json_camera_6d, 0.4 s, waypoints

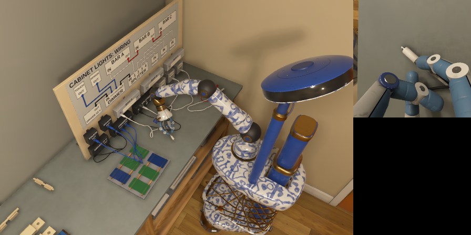R -37 87 1674, 32 90 30, -44 -14 89, 23, tips 0 29 102, 13 8 147, -13 8 147. Base. Camera 1360, 0 -65 -76
{"arm": {"position": [-0.037, 0.087, 1.674], "rotation": [-0.838, 0.416, -0.352, -0.440, -0.136, 0.887], "gripper": 0.023, "thumb": [0.000, 0.029, 0.102], "index": [0.013, 0.008, 0.147], "middle": [-0.013, 0.008, 0.147]}, "base": [0.000, 0.000, 0.000]}

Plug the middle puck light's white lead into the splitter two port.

{"arm": {"position": [-0.033, 0.107, 1.683], "rotation": [-0.837, 0.413, -0.359, -0.447, -0.137, 0.884], "gripper": 0.023, "thumb": [0.000, 0.028, 0.103], "index": [0.014, 0.008, 0.146], "middle": [-0.012, 0.007, 0.146]}, "base": [0.000, 0.000, 0.000]}
